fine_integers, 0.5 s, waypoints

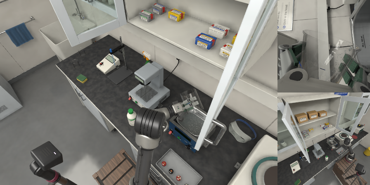R 858 47 290, 91 -42 5, 19 30 -94, 106. Camera 231 -255 1219, 37 52 -77, 73 -67 -10
85773,4654,29004,-6401,15487,-12917,10633

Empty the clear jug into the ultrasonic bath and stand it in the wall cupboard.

86477,5871,28799,-7709,15394,-13828,9389
